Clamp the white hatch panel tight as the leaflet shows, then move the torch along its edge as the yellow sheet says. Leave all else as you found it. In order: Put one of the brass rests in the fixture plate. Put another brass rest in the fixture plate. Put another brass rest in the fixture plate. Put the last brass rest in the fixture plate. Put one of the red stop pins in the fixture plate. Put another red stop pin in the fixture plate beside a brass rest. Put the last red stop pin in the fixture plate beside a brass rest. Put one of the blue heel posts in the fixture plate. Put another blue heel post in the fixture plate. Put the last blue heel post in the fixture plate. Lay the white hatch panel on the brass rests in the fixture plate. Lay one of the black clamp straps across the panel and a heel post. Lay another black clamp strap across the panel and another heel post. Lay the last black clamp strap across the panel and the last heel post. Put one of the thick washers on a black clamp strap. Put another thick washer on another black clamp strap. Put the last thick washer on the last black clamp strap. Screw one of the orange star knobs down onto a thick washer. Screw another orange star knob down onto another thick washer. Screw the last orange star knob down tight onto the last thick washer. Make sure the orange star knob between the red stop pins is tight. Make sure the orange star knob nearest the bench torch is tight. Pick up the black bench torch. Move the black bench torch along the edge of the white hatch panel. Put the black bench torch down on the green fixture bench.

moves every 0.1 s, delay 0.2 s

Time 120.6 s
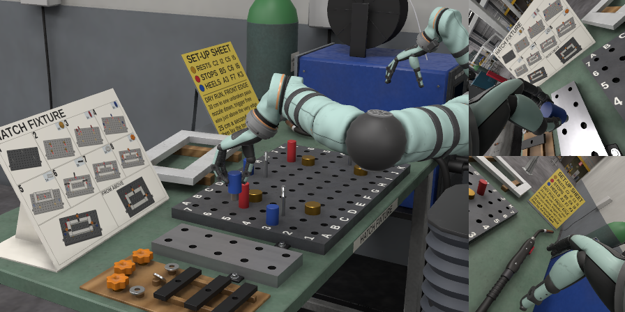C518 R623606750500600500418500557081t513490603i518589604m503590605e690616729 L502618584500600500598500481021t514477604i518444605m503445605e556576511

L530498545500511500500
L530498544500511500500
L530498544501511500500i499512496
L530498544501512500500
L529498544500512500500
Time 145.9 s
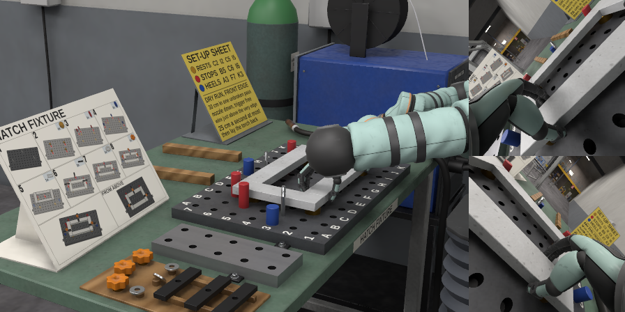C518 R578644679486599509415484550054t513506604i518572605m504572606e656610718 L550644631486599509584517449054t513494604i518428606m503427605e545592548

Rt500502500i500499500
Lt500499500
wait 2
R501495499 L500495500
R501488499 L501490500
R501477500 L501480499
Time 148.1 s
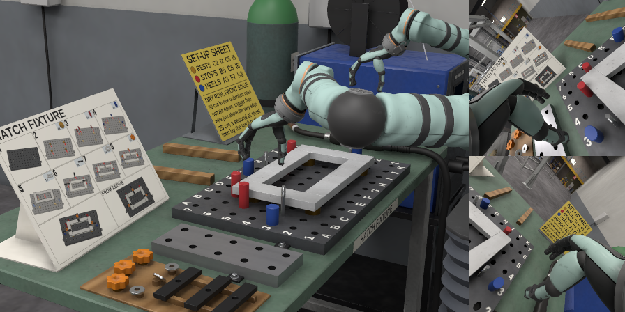C518 R592601720493600504417491554064t513501604i518578605m503577605e682582729 L517615605496600503593505463064t513499604i518422606m503422606e551570520

R544499523498502497500 L503508470
R537500515499502498500 L502506484
R531501511499501498500 L500506493
R528502509499500497500e516419460 L500505496
R532503509499501497500e509436460 L500503497
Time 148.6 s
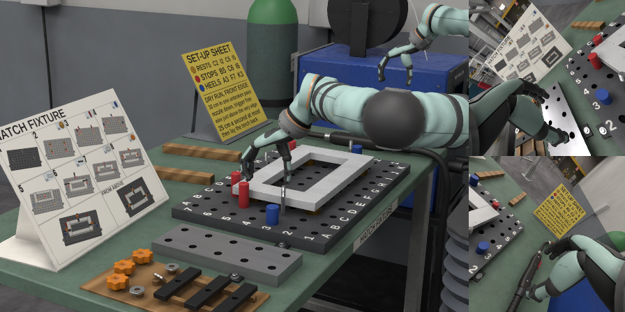C518 R614601735497600502418496557064t513501604i518578605m503577605e709566722 L519618586500600500595500468064t513499604i518422606m503422606e561566506

R539505513499502499500
R530509511
R516509506
R507506502
R502502500
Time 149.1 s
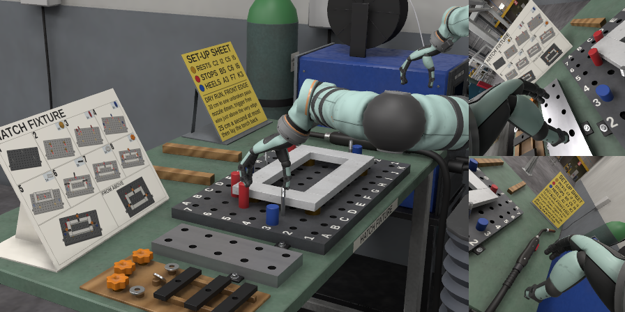C518 R630605740500600500419500558064t513501604i518578605m503577605e716538703 L518620585500600500595500468064t513499604i518422606m503422606e561567506

hold
hold
B501500499
B508502489
B519505473
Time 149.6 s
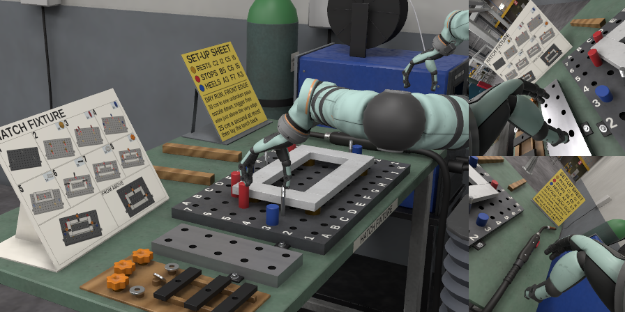C518 R632607741500600500419500558064t513501604i518578605m503577605e716538703 L518620585500600500595500468064t513499604i518422606m503422606e561567506

B527507462
B527507463
B518505476
hold
hold
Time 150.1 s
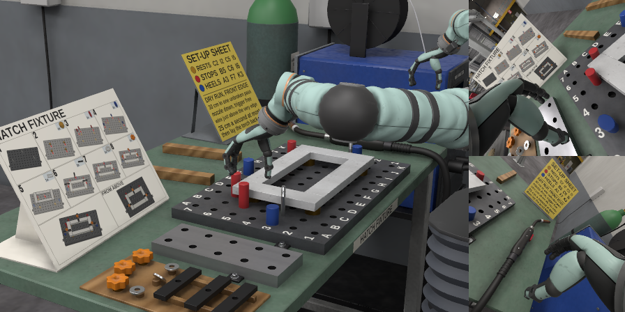C518 R636607747500600500425500566064t513501604i518578605m503577605e717538701 L508621603500600500591500459064t513499604i518422606m503422606e543567520

hold
L503498499
hold
hold
hold
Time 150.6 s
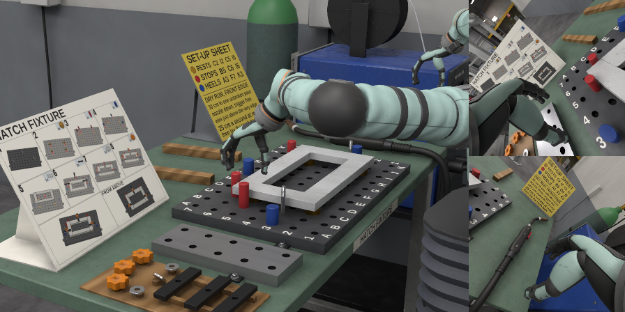C518 R639606747500600500426499567064t513501604i518578605m503577605e717537700 L508619604499600500591501458064t513499604i518422606m503422606e540566521

hold
hold
hold
L498499494t500494500i500503500m500505500
L493499487t500489500i500509500m500511500
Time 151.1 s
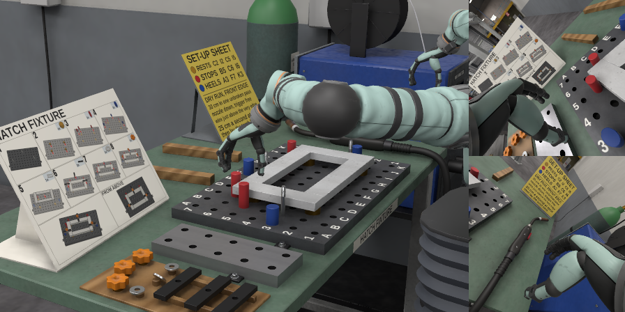C518 R637607748500600500426500567064t513501604i518578605m503577605e717538700 L506620605500600500591500458064t513499604i518422606m503422606e540567521

L487497474500501500500t500488500i500509500m500512500
L483495462500502500500t500490500i500509500m500510500
L481494454500502500500t500496500i500508500
L479493451500502500500t500497500i500504500
L478494451500502500500i500503499m500502499
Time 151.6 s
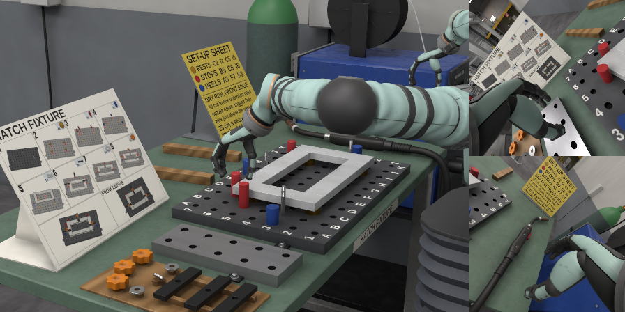C518 R637607748500600500426500567064t513501604i518578605m503577605e717538700 L501620595500600500590500456043t513488605i518431606m503434606e546563514

L477495451500502500500t501488498i500508498m500505499
L476497451500502500500t500499500i500502500m500501500
L477499451500503500500m500499500
L478506451499503500500i500497501
L480514453499503500500
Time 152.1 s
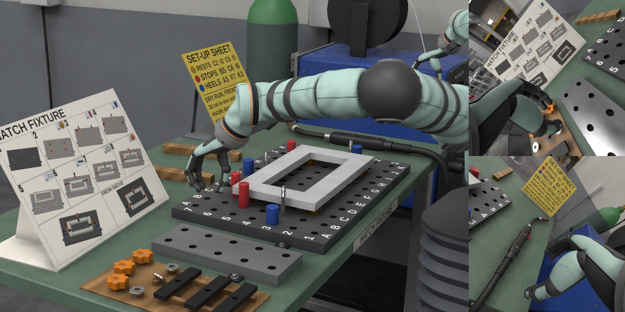C518 R637607748500600500426500567064t513501604i518578605m503577605e717538700 L489618568501600501588500453028t513480604i518440605m504439605e559555505

L482526459
L485536467
L491541479
L496540488
L499531495
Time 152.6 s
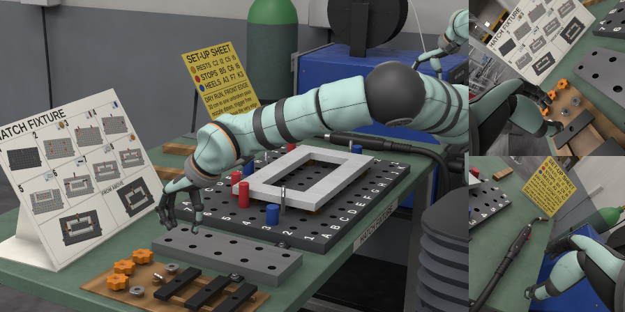C518 R637607747500600500426500567064t513501604i518578605m503577605e717538700 L478629544501600500586499449035t513485605i518437606m503437605e558557505

L501518499
L502508500
hold
hold
hold
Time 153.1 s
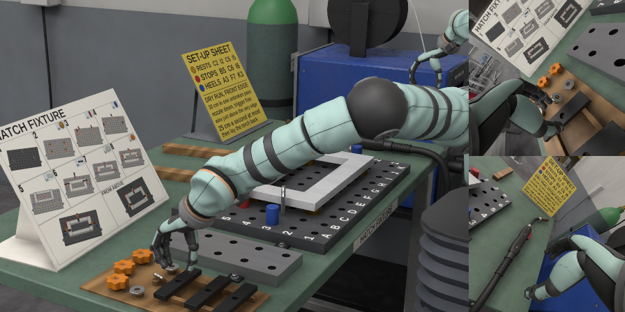C518 R637607747500600500426500567064t513501604i518578605m503577605e717538700 L476644541501600500586499449035t513485605i518437606m503437605e554562506

hold
hold
L501498501
hold
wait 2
L500502500
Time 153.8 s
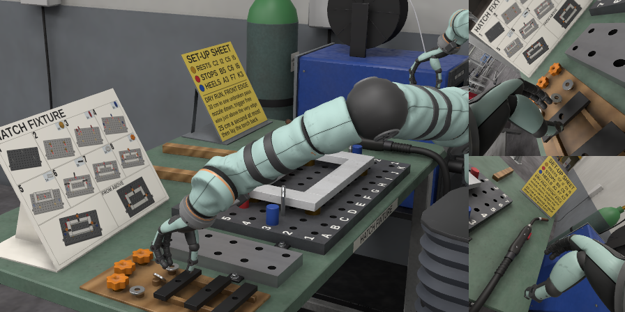C518 R637607747500600500426500567064t513501604i518578605m503577605e717538700 L476644542501600500586499449035t513485605i518437606m503437605e554562506

L499507500
L500513500
L500516500
L500513500
L501508500
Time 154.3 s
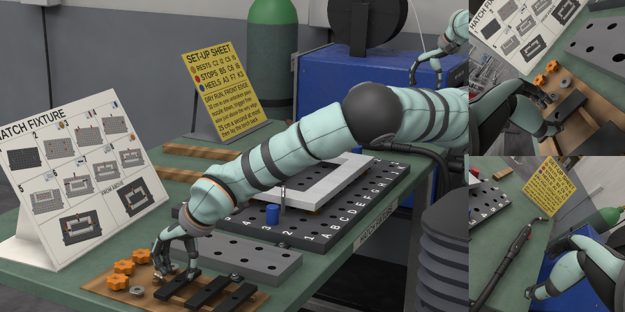C518 R637607747500600500426500567064t513501604i518578605m503577605e717538700 L476649542501600500586499449035t513485605i518437606m503437605e553564507

L502503499
hold
L501498500
hold
Lt500496500i500504500m500502500
Lt500494500i500507500m500508500
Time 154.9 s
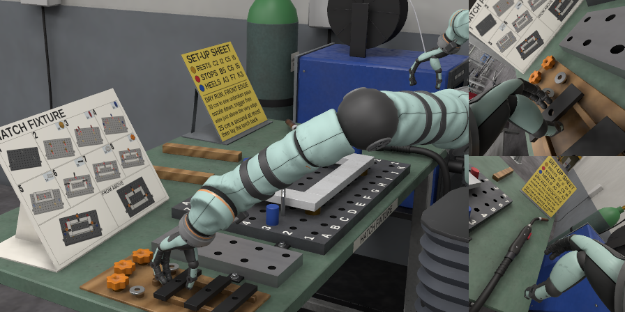C518 R637607747500600500426500567064t513501604i518578605m503577605e717538700 L476652542501600500586499449035t513485605i518437606m503437605e551567508

Lt500494500m500510500
Lt500495500i500507500m500505500
Lt500498500m500502500
Lt501491498i499507498m500502499
Lt501482495i499512496m500505498
Lt502475491i499516494m500508497
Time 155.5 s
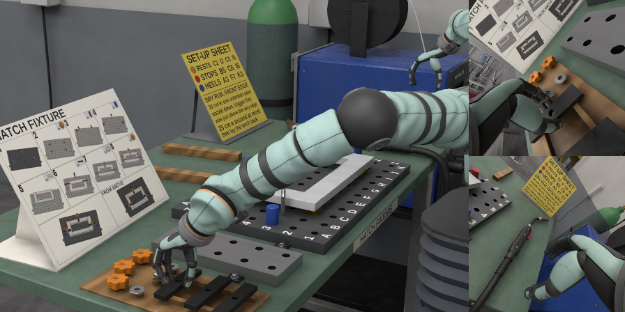C518 R637607747500600500426500567064t513501604i518578605m503577605e717538700 L476652542501600500586499449022t513479605i518445606m503444605e551567508

hold
Lt502475491i499517494m500509497
hold
hold
hold
hold
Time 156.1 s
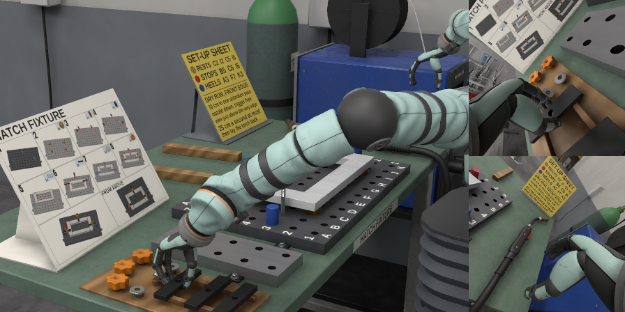C518 R637607747500600500426500567064t513501604i518578605m503577605e717538700 L476652542501600500586499449020t512478604i517445606m503445605e551567508

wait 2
L501497500
L501492500
L501484500
L502472501
L504462504
L509456513499500500500
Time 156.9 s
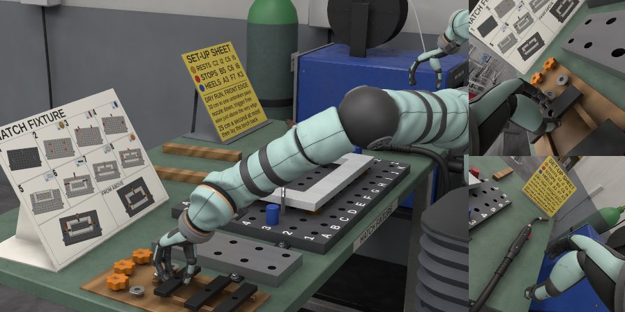C518 R637607747500600500426500567064t513501604i518578605m503577605e717538700 L476649542501600500586499449020t512478604i516445606m503445605e552565507

L513455523
L518463533
L522473540
L525483544
L526490546501500500500
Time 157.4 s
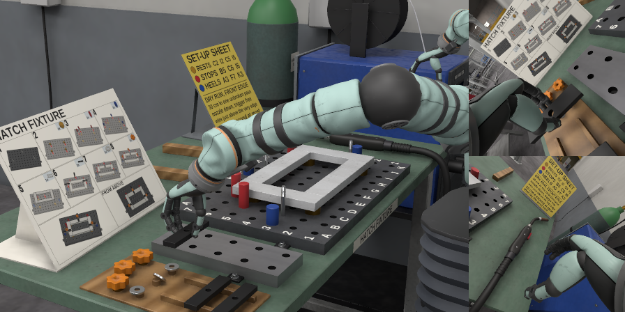C518 R637606747500600500426500567064t513501604i518578605m503577605e717538700 L480630549501600499586499449020t512478604i516445606m503445605e558557505

L526495547
L527498547
L527498547
L527498546e479512517
L527498546
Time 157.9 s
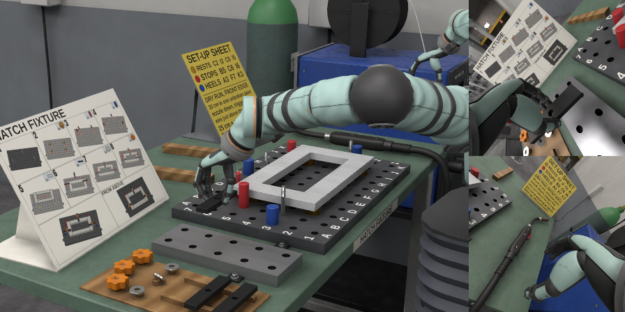C518 R637607747500600500426500567064t513501604i518578605m503577605e717538700 L493625574500600499586499449020t512478604i516445606m503445605e555558507

L528497546
L528498545t501476491
L529498545
L529498545
L529498545
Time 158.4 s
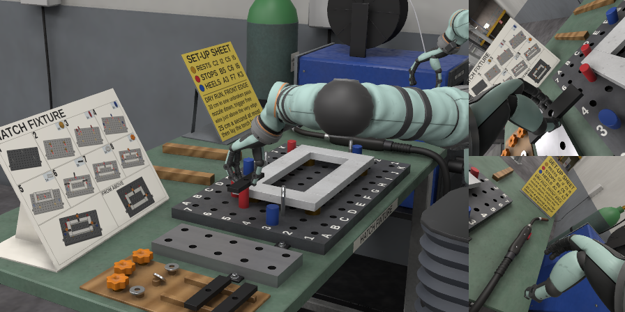C518 R637607748500600500426500567064t513501604i518578605m503577605e717538700 L509625603500600499586499450020t512478604i516445606m503445605e542566519

L529498545e479511547
L529498544e483508549
L530498544e487507552
L530497544e492503556
L531499543
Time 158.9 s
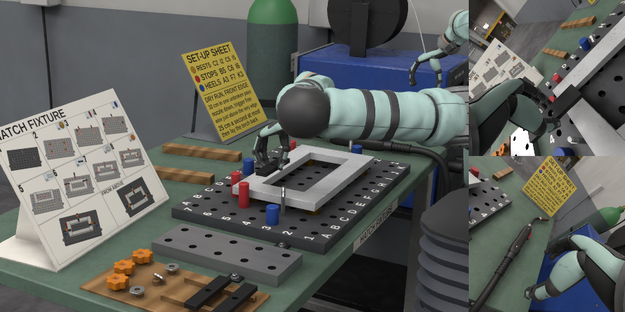C518 R637607748500600500426500567064t513501604i518578605m503577605e717538700 L525625628501600499586499450020t512478604i516445606m503445605e530573543

L531498543501501501500
L531497542
L531497542
L531498542
L531497542
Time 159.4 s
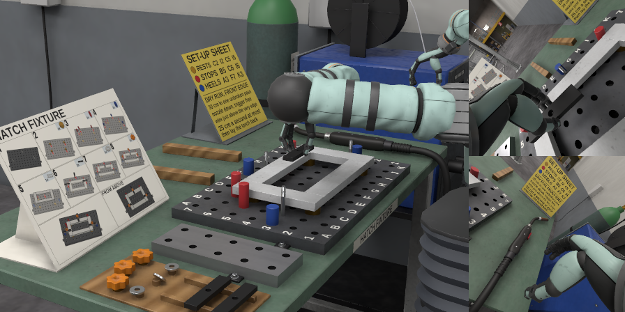C518 R637607748500600500426500567064t513501604i518578605m503577605e717538700 L539625650500600499586500449020t512478604i516445606m503444605e529574573

L532497541
L532498541
L532498540
L532498540
L531499540
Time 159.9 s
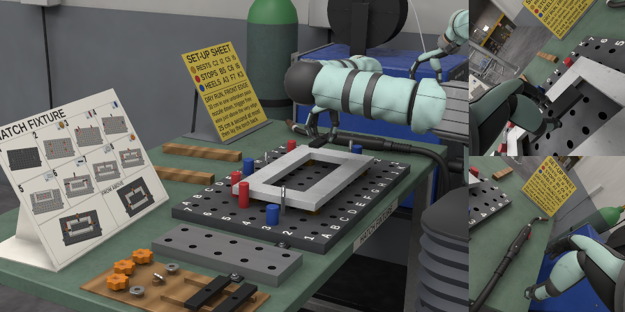C518 R637607748500600500426500567064t513501604i518578605m503577605e717538700 L558625677500600499586500449020t511478604i516445606m503444605e539573601

L531501540
L529505537502500500500
L524509530
L514511518
L505510506
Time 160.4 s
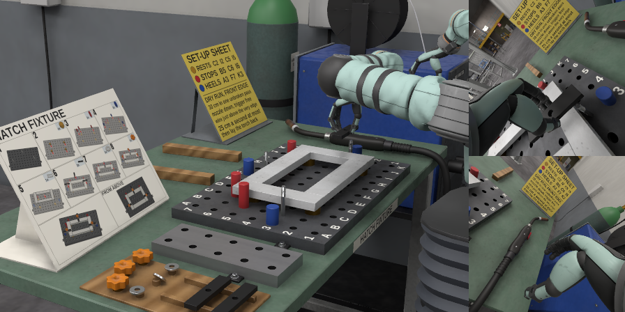C518 R638607748500600500426500567064t513501604i518578605m503577605e717538700 L576627700500600499586500449020t511478604i516445606m503444605e559575623

L500505500
hold
hold
hold
hold
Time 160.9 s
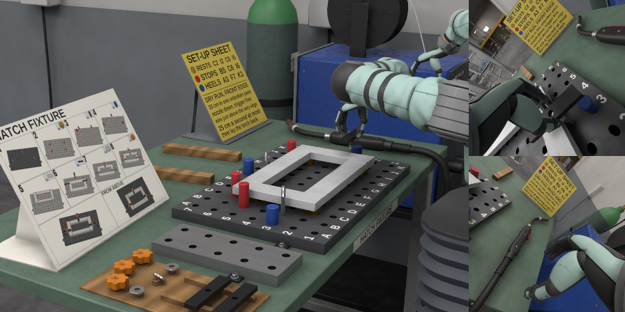C518 R637607748500600500426500567064t513501604i518578605m503577605e717538700 L579631705500600500586500449020t511478604i516445606m503444605e565579627

hold
L500498497
L499498496
hold
hold
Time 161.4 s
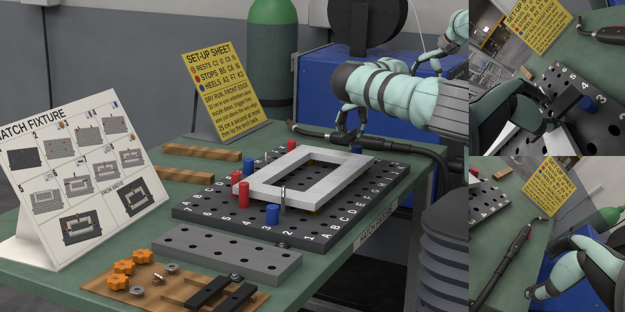C518 R637607748500600500426500567064t513501604i518578605m503577605e717538700 L580632705500600500586500449020t511478604i516445606m503444605e565579626

hold
L501498499
L501499500
L501501500
L501503499
L500504498
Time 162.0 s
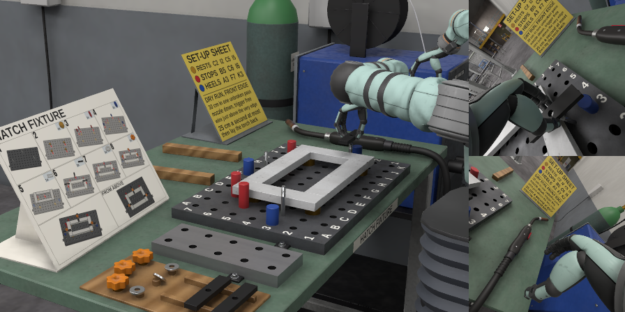C518 R637607748500600500426500567064t513501604i518578605m503577605e717538700 L579632705500600500586500449020t511478604i516445606m503444605e565579626

L500506498
L500509498
L500510498
L500509499
L500507499
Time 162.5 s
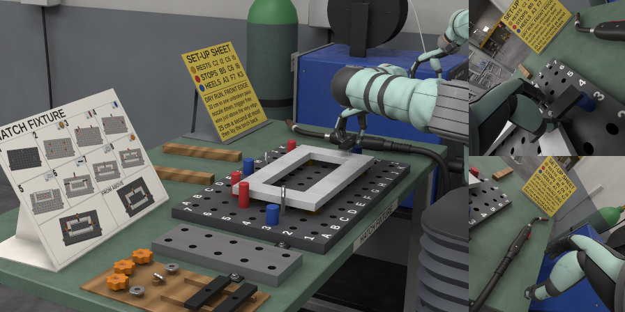C518 R637607748500600500426500567064t513501604i518578605m503577605e717538700 L579636705500600500586500449020t511478604i516445606m503444605e565582627

L501503498
hold
hold
hold
Lt501488497i501509498m500505499
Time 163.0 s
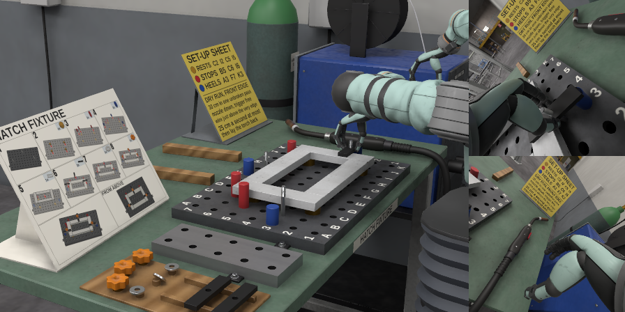C518 R637607748500600500426500567064t513501604i518578605m503577605e717538700 L580640705500600500586500449020t511478604i516445606m503444605e566584627

Lt500499500i500501500m500501500
L500498498t500501500i500499500m500499500
Lt500501500i499498500m500498500
Lt500501500i499498500m500498500
Lt500502500i500497500m500497500
Lt501506499i500494499m500494499
Lt501505500i501495500
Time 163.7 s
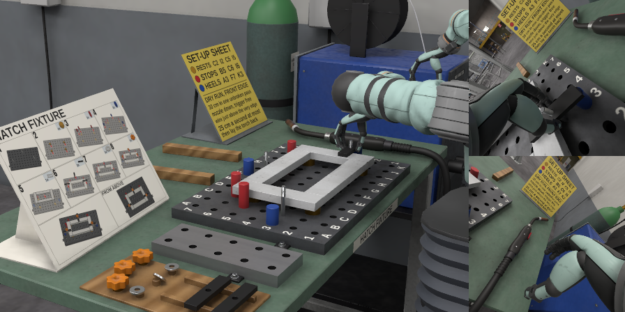C518 R638607748500600500426500567064t513501604i518578605m503577605e717538700 L580640705500600500586500449026t511480605i516442606m503442606e565584627

Lt501503500i501496500m501497500
hold
hold
hold
L500495499
L500489499
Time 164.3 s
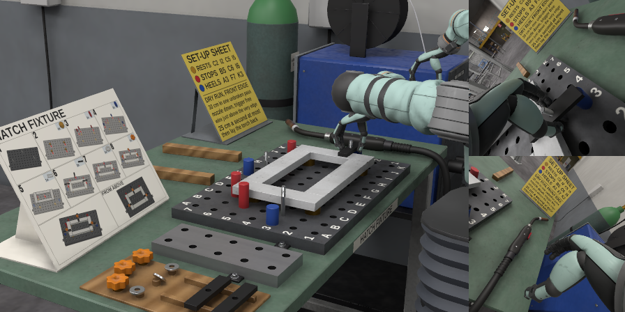C518 R637607748500600500426500567064t513501604i518578605m503577605e717538700 L579640705500600500586500449036t512485605i517437606m503437606e565584627

L500480498
L500471498
L495470494
L488476486
L477483476499500500500
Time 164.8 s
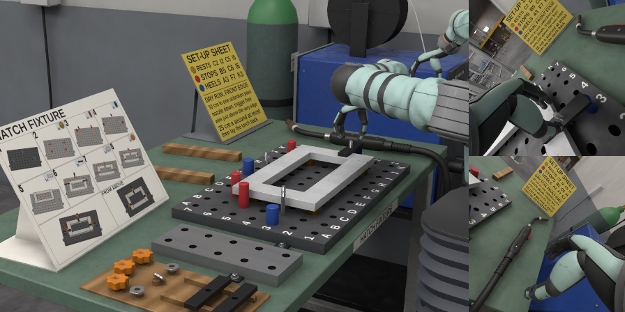C518 R637607748500600500426500567064t513501604i518578605m503577605e717538700 L579631705500600501586500449036t512485605i517437606m503437606e565580626

L467488467499500501500
L463493463499499502500
L462496461498499502500
L462498461498500502500
L462499461498500502500
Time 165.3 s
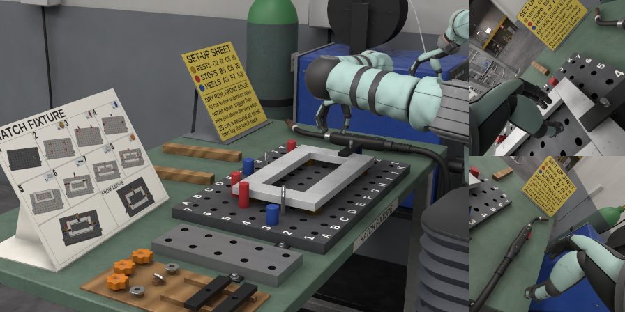C518 R637607748500600500426500567064t513501604i518578605m503577605e717538700 L564624690498600500586502449036t512485605i517437606m503437606e550574614

L462499460498499502500
L463499458498499502500
L464499457
L466500457498500501500
L467500456498500502500e487505454
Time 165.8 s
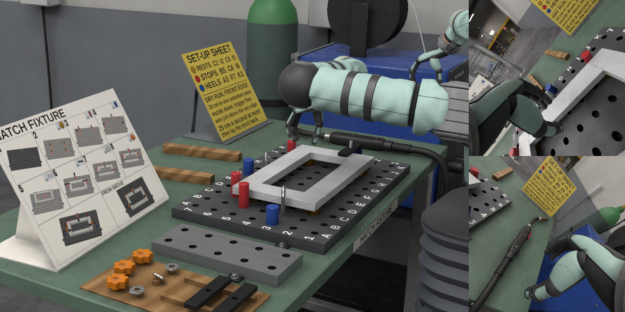C518 R637607748500600500426500567064t513501604i518578605m503577605e717538700 L543624668494600498586504450036t512485605i517437606m503437606e535573592

L468499455
L469499455499499502500
L471499454498499502500
L473499453498500502500
L474499452
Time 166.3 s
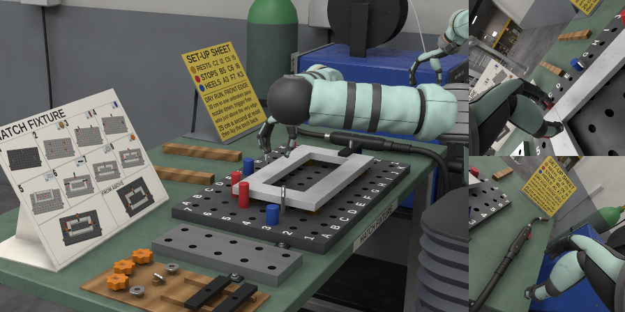C518 R637607748500600500426500567064t513501604i518578605m503577605e717538700 L525624644491599496586506450036t512485605i517437606m503437606e528574565

L475499451499499501500
L476499451498499502500
L478499451
L480499450499500502500
L481498450499500502500
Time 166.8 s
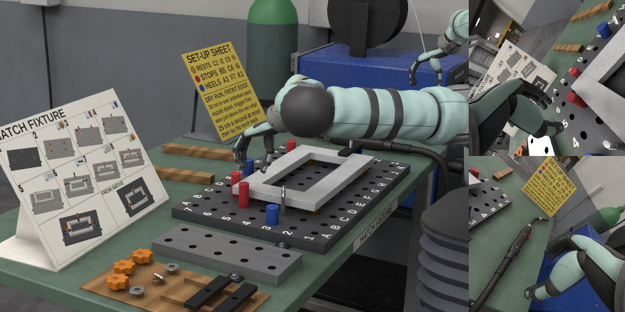C518 R637607748500600500426500567064t513501604i518578605m503577605e717538700 L512624620488599494586508450036t512485605i517437606m503437606e532571537

L483498449
L484499448499499501500
L485499448499499502500
L487499448499500502500
L489498448498500502500
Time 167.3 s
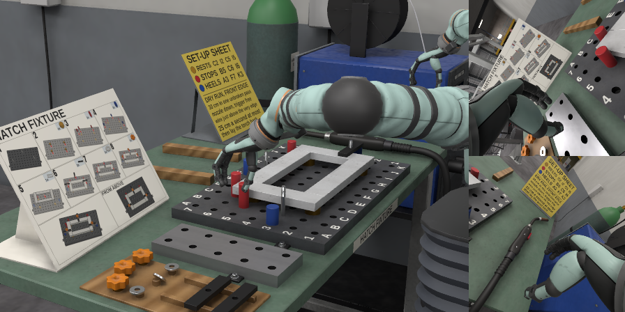C518 R637607747500600500426500567064t513501604i518578605m503577605e717538700 L501624590485598492586510450036t512485605i517437606m503437606e546563514

L490498447
L491499447499499501500
L491501447499499502500e526487488
L492504447499500503500
L493510449499500503500
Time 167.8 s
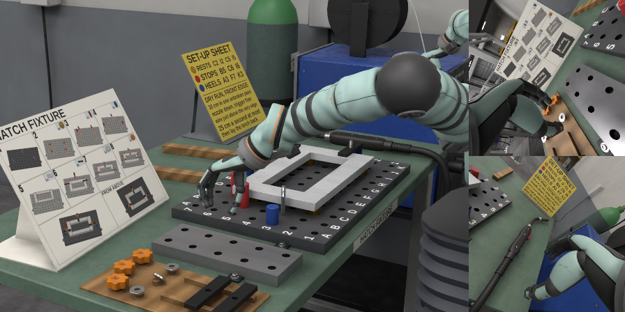C518 R637607747500600500426500567064t513501604i518578605m503577605e717538700 L495624561481598490586511450036t512485605i517437606m503437606e564553502

L494519452
L494527460
L496533472
L499531484
L500522494
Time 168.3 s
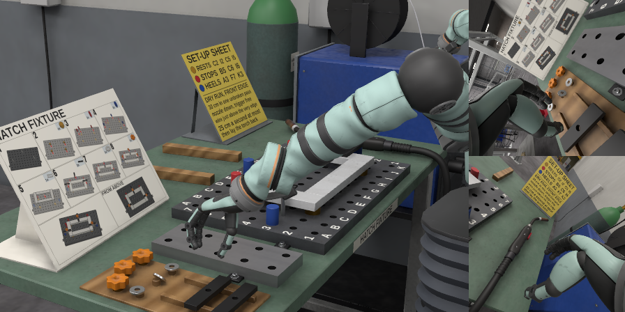C518 R637607747500600500426500567064t513501604i518578605m503577605e717538701 L490635536478597489585513450036t512485605i517437606m503437606e571550499

L501511499
L501503500
L501499500499500500500
hold
hold
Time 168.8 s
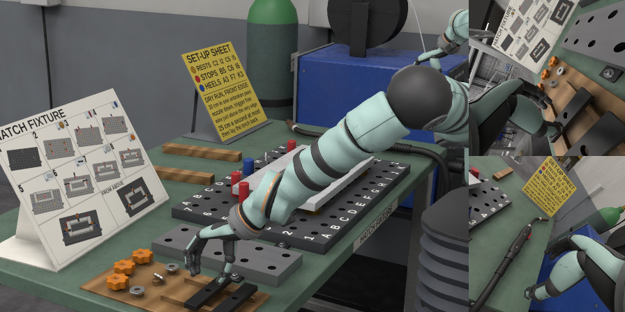C518 R637607747500600500426500567064t513501604i518578605m503577605e717538701 L490644533479597489585513450036t512485605i517437606m503437606e567556499

hold
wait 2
L502499501
hold
hold
L501498500
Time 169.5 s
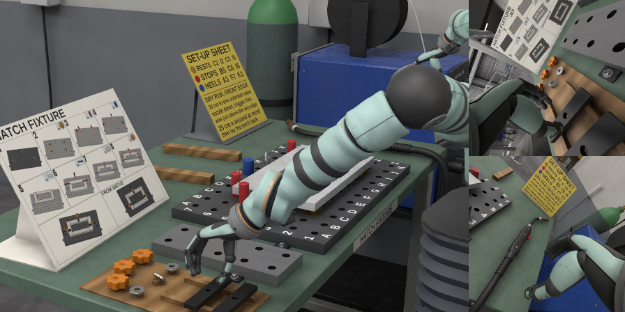C518 R637607747500600500426500567064t513501604i518578605m503577605e717538701 L490644533479597488585513449036t512485605i517437606m503437606e567556499

hold
L501499500
L501502500
L501506500
L501511500
L501515500
L501513500
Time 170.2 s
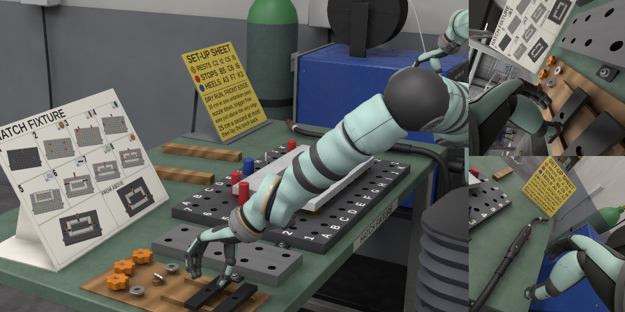C518 R637607747500600500426500567064t513501604i518578605m503577605e717538701 L490647534479597488585513450036t512485605i517437606m503437606e566557499

L501508500
L501503500
hold
hold
Lt500496500i500504500m500503500
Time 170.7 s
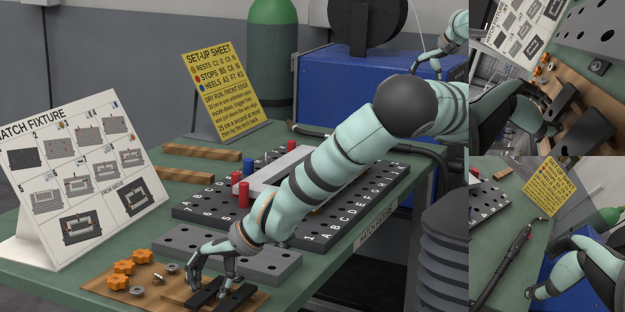C518 R637607747500600500426500567064t513501604i518578605m503577605e717538701 L490652534479597488585513450036t512485605i517437606m503437606e563560500

Lt500494500i500506500m500506500
Li500507500
Lt500495500i500507500m500506500
Lt500495500i500506500m500506500
Lt501496499i500504499m500502499
Lt501487497i500509497m500504498
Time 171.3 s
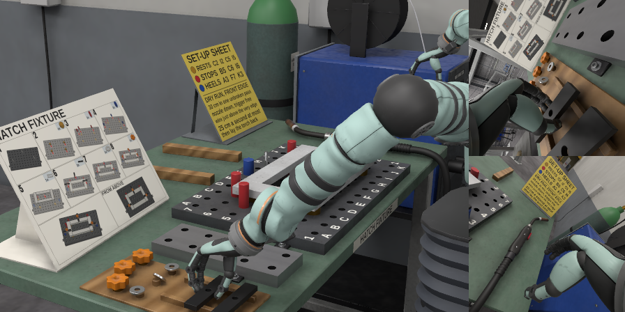C518 R637607747500600500426500567064t513501604i518578605m503577605e717538701 L490652534479597488585513450024t512480605i517444606m503443606e563560500

Lt502478492i500514494m500506496
Lt503476491i500516494m500508497
Lt503475491i499517494m500509497
hold
Lt502476492
hold
